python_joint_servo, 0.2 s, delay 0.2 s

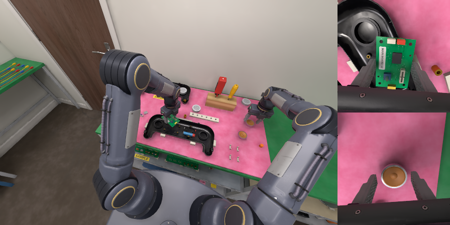R joints 13 56 0 57 -22 64 -4, 614 -345 55, 0 0 -100, 1 -100 0, 61. L joints -27 42 -23 100 -7 44 75, 472 138 82, 0 0 -100, 87 -50 0, 63. Torso joints 530. Base. Camera 45 20 716, 58 17 -80, 29 -96 0
right.servo_j([0.225, 0.976, -0.006, 0.999, -0.378, 1.116, -0.076])
right.gripper.move(0.061)
left.servo_j([-0.475, 0.733, -0.402, 1.752, -0.121, 0.760, 1.304])
left.gripper.move(0.063)
torso.move(0.530)
base.move(0.000, 0.000, 0.000)

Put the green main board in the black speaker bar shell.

right.servo_j([0.224, 0.975, -0.006, 1.000, -0.379, 1.114, -0.075])
left.servo_j([-0.579, 0.741, -0.486, 1.818, -0.037, 0.716, 1.589])
left.gripper.move(0.059)
